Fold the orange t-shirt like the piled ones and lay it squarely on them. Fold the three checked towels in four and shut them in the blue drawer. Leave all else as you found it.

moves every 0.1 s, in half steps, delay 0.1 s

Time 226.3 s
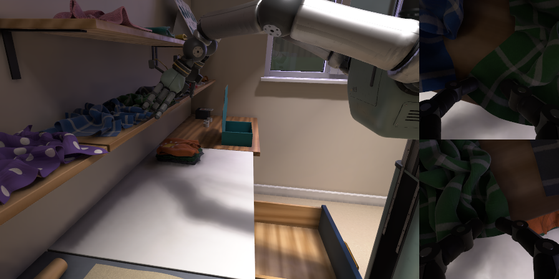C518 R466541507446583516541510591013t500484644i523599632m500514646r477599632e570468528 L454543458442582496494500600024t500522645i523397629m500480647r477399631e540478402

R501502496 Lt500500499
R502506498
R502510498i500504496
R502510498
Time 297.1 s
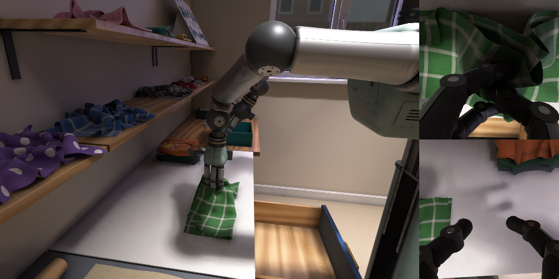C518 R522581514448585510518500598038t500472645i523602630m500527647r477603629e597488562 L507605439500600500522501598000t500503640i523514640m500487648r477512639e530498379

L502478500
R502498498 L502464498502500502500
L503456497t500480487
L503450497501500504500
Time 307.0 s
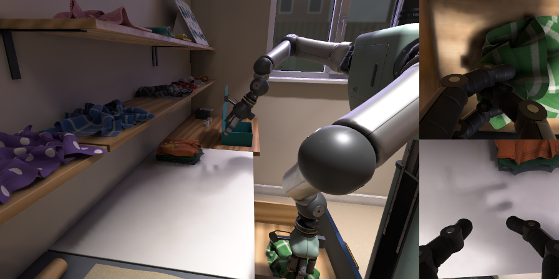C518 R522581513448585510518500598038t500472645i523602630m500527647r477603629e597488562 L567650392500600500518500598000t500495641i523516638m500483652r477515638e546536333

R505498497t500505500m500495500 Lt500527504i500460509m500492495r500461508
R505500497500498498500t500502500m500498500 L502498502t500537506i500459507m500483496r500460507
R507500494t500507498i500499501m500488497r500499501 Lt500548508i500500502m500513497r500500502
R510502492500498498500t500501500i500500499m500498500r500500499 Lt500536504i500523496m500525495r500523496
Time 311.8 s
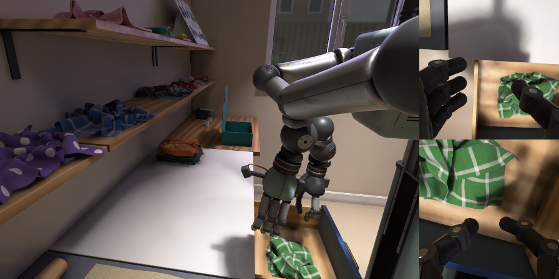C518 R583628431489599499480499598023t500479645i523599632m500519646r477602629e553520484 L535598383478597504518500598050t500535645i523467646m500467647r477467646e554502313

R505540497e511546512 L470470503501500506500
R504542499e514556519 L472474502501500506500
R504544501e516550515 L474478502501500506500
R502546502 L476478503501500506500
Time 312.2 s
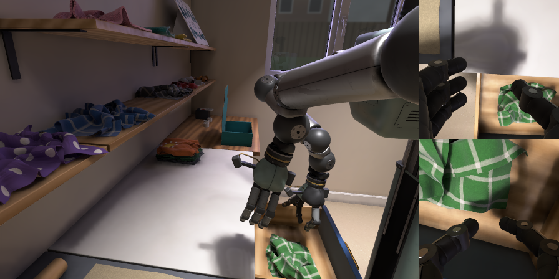C518 R584637430490599498480500598023t500479645i523599632m500519646r477602629e556530485 L528592383474596505518500598050t500535645i523467646m500467647r477467646e555499312

R502546500 L480482504501500506500
R502542500e515538511 L484484503
R502530500e516538517 L488490503499500504500
R502522502e514530515 L493492504
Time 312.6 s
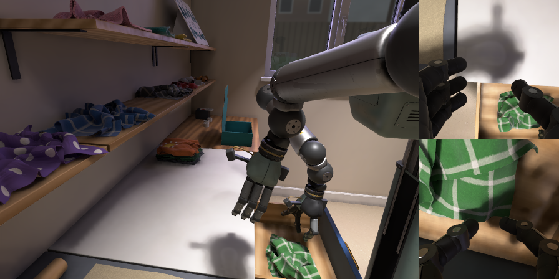C518 R584647430490599498480499598023t500479645i523599632m500519646r477602629e559538486 L524588383471595506518500598050t500535645i523467646m500467647r477467646e555498311

R502510502
hold
hold
hold
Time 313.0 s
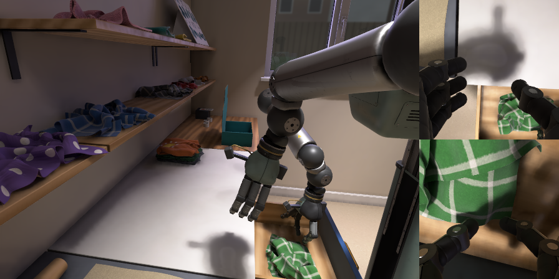C518 R584649430489599498480500598023t500479645i523599632m500519646r477602629e561542488 L523588384470595505518500598050t500535645i523467646m500467647r477467646e555497312

hold
R503500503
L503498503
hold
hold
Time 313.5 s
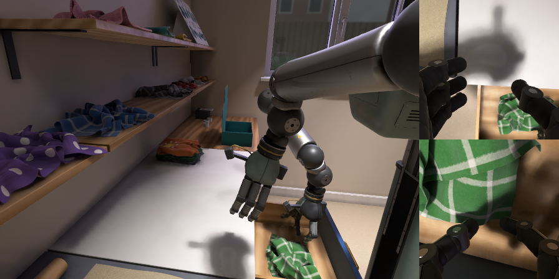C518 R584649430489599498480500598023t500479645i523599632m500519646r477602629e561542488 L523588384470595505518500598050t500535645i523467646m500467647r477467646e555497312

hold
R500502502
R501506504
R501512504
R501516504
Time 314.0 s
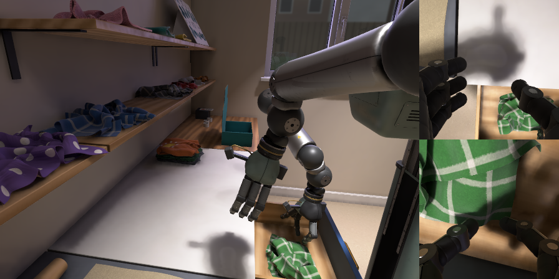C518 R584650430489599498480499598023t500479645i523599632m500519646r477602629e561542489 L523588384470595505518500598050t500535645i523467646m500467647r477467646e554497312

R501518504
R499518504
R501518504
R502516502
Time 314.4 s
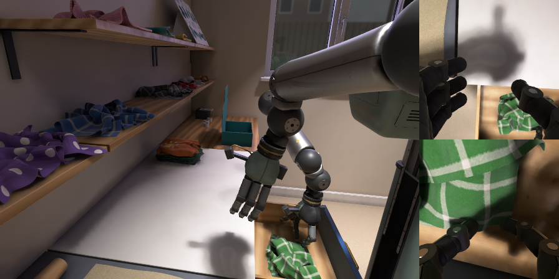C518 R584654431489599498480500598023t500479645i523599632m500519646r477602629e562544489 L523588384470595505518500598050t500535645i523467646m500467647r477467646e554497312

R502512500
R502508502
R502504502
hold
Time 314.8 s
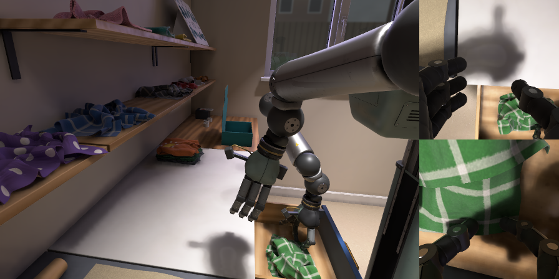C518 R584657431489599498480500598023t500479645i523599632m500519646r477602629e562545489 L523588384470595505518500598050t500535645i523467646m500467647r477467646e554497312

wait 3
R500500502
R501502504
R501504506e505508511
R501504506e508514517
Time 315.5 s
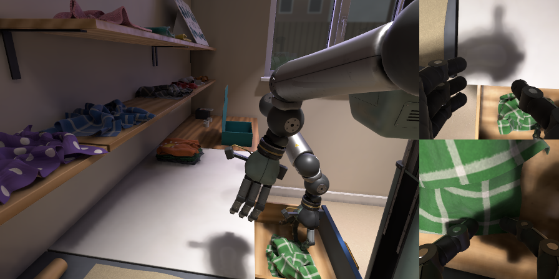C518 R584658431489599498480500598023t500479645i523599632m500519646r477602629e563546489 L523588384470595505518500598050t500535645i523467646m500467647r477467646e554497312

R499504506e508514519
R499504504e507512515
Re506508509
hold
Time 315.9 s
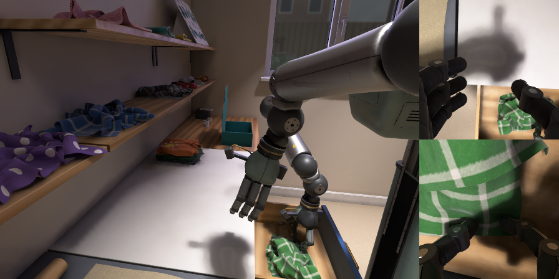C518 R583659432490599498480500598023t500479645i523599632m500519646r477602630e564549492 L523588384470595505518500598050t500535645i523467646m500467647r477467646e554497312

hold
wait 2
R502502502r500501499
R502504502
R502504502t500500499
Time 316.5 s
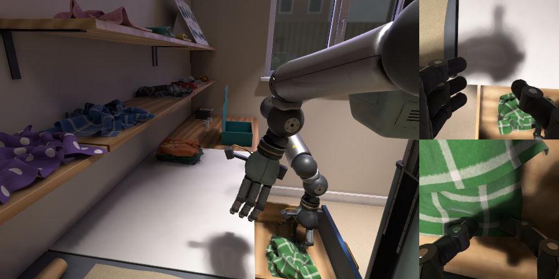C518 R583659432489599498480500598023t500479645i523599632m500519646r477602629e565549493 L523588384470595505518500598050t500535645i523467646m500467647r477467646e554497312

R502506502
hold
hold
Rt500501500i500503497m500496499r500499501
Rt500504499i500501499m500491497r500496503
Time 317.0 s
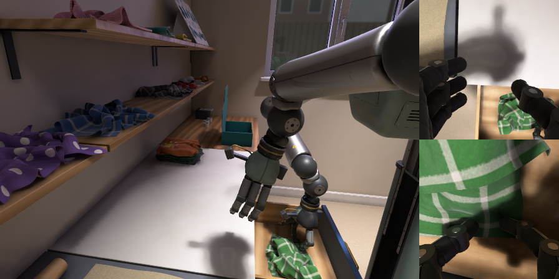C518 R583660432489599498480500598023t500479644i523599632m500519646r477603629e565549493 L523588384470595505518500598050t500535645i523467646m500467647r477467646e554497312

Rt500508498i500498502m500486495r500494505
Rt500508498i500495504r500494505
R501504504t500497502i500504497m500508503r500503497
R502504502t500494503r500505496
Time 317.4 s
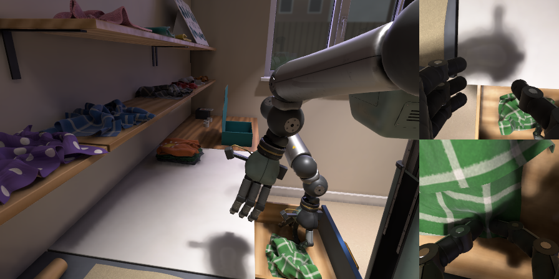C518 R583660432489599498480500598004t500485642i523595636m500507642r477597634e565549493 L523588384470595505518500598050t500535645i523467646m500467647r477467646e554497312

R502504502t500492504i500506495
Rt500491503i500504496
Rt500491503m500505501
Rt500490503r500501499
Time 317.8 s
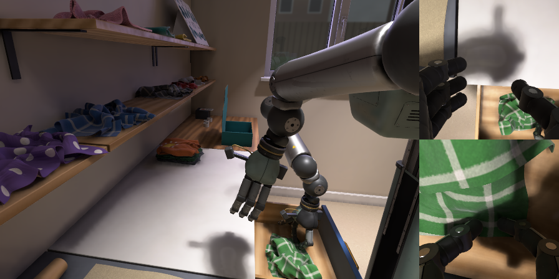C518 R583660432489599498479500598016t500483643i523601631m500517646r477602630e565549493 L523588384470595505518500598050t500535645i523467646m500467647r477467646e554497312

R502500502500500500500t500490503i500504496m500504501
Rt500489504i500504496m500504502
Rt500491503m500502501r500502498
R502502500m500499500
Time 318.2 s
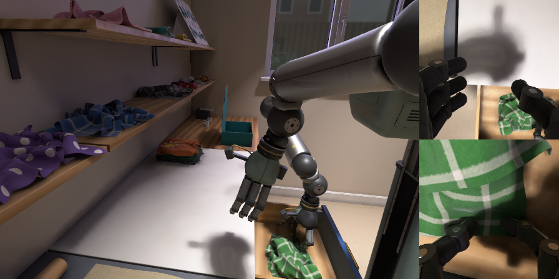C518 R583659432490599498479500598025t500478645i523599632m500521647r477601630e565549493 L523588384470595505518500598050t500535645i523467646m500467647r477467646e554497312

hold
Rt500495501r500502498
hold
Rt500496501
R502510500t500497501r500501499
R502512500
R500510502t500497501
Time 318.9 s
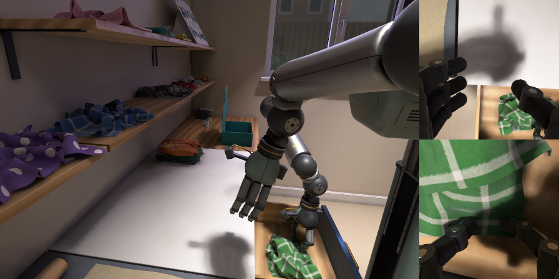C518 R583659432490599497479500598025t500477645i523599632m500520647r477603629e565549493 L523588384470595505518500598050t500535645i523467646m500467647r477467646e554497312

hold
Rr500500501
Rt500497501
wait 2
R502510502t500502500i500504497m500497500
R502510500t500505500m500495500
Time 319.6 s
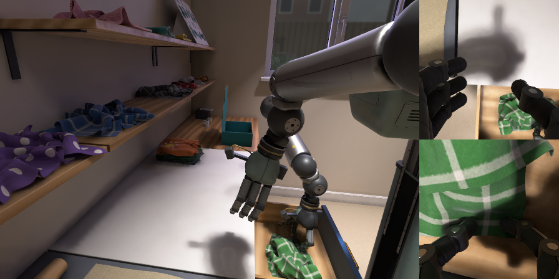C518 R583659432490599497479501598024t500478645i523599632m500519646r477603629e565549493 L523588384470595505518500598050t500535645i523467646m500467647r477467646e554497312

R502510500
R502510500m500496500
Rt500498500m500496500
R502508502m500496501
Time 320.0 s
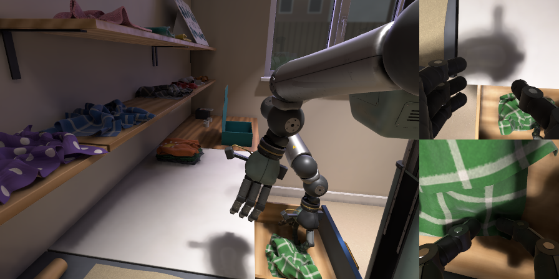C518 R584660431490599497479501598015t500482644i523602629m500514646r477603629e565549492 L523588384470595505518500598050t500535645i523467646m500467647r477467646e554497312

R502508500t500497501m500496501
R503508497m500496500
R503508495m500496500
R503508495m500496500
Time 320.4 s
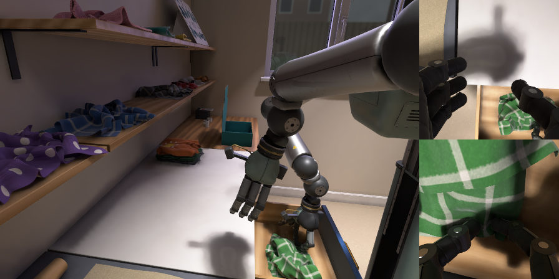C518 R584660431489599498479500598010t500482644i523603629m500509646r477603629e565550492 L523588384470595505518500598050t500535645i523467646m500467647r477467646e554497312

Rm500497501
R503508497m500497501
Rm500497501
Rm500497501
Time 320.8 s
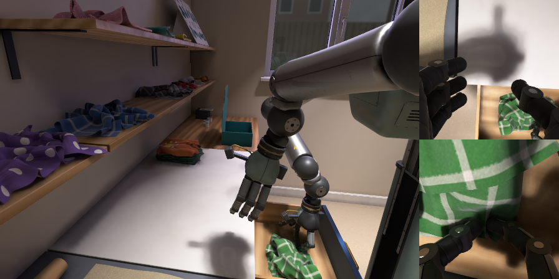C518 R584660430489599498479500598003t500484643i523603629m500505646r477603629e565550491 L523588384470595505518500598050t500535645i523467646m500467647r477467646e554497312

Rm500497501
Rt500508498i500498502m500485492r500497502
Rt500521491i500495504m500469478r500494505
R502508500t500530484i500494505m500459464r500494505
